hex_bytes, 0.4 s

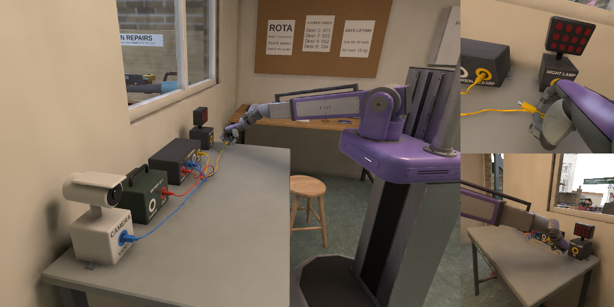R -6 466 1293, -23 89 -40, -86 1 51, 0, tips 18 37 105, 20 54 103, 7 32 70, -8 29 64, -18 30 57. Base. Camera 514, 1 37 93, 100 -3 0

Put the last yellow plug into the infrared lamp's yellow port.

7268CB7E25827D4CFEFE6800800800800800800800800800800800800800800800800800800
